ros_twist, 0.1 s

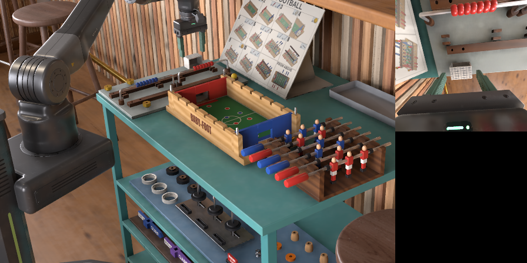R 804 132 72, 0 0 -100, -94 34 0, 72. Base. Camera -849 -1341 897, 66 59 -46, 64 -77 -7

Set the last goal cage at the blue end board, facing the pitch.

twist: {linear: {x: 0.001, y: -0.001, z: -0.077}, angular: {x: 0.00, y: 0.00, z: 0.00}}
gripper: {position: 0.072}
cmd_vel: {linear: {x: 0.000, y: 0.000}, angular: {z: 0.00}}
